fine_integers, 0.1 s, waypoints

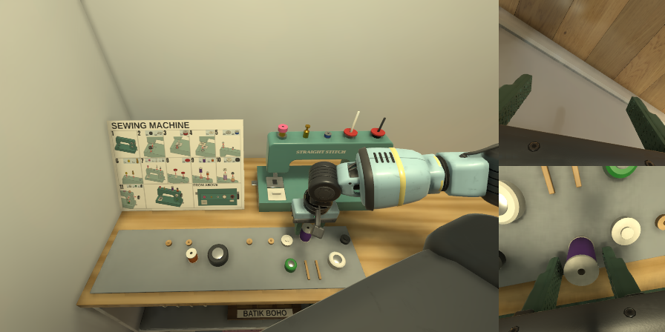R 400 -314 819, 0 0 -100, 35 94 0, 47. L 46 355 372, 3 12 -99, -100 1 -3, 110. Base. Head -22 43. Camera 152 -31 1389, 68 -27 -68, -38 -93 0
40014,-31367,81907,5653,30860,14,4686,4576,35513,37204,-21424,21537,952,11000,0,0,0,-3846,7514

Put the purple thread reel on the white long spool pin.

40014,-31367,79107,5763,30847,41,4686,4676,35506,37298,-21377,21566,937,11000,8,16,2,-3853,7513
